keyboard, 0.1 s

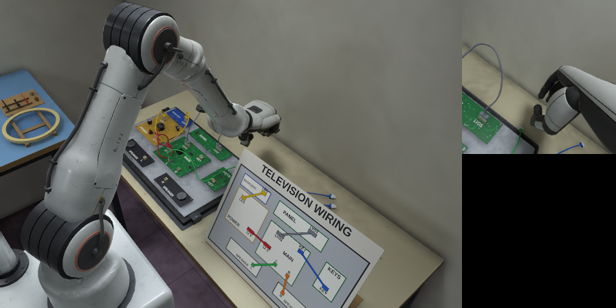R 79 846 1026, 9 95 28, 61 -28 74, 7, tips 24 46 154, 25 88 157, 9 61 105, -14 57 94, -30 55 85. Base. Camera 967, 0 67 74, 100 0 0

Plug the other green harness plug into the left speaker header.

> d1 f1 i1 e4 j1
